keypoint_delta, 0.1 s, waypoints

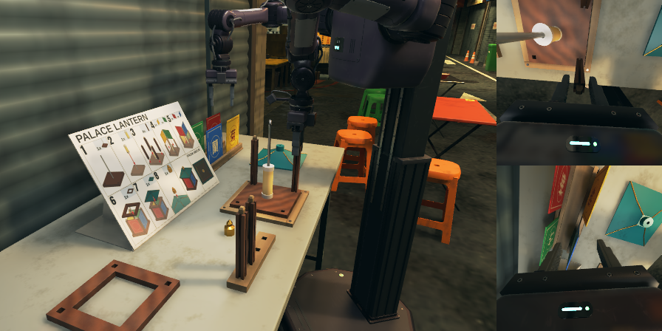R -94 266 1284, 0 100 0, 100 0 6, 62. L 152 335 968, 0 100 0, 36 1 93, 34. Base. Camera 1295, 1 37 93, 100 -2 0

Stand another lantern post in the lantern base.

R501500501499500499499500499 L488440470493499502509499498 B501500500
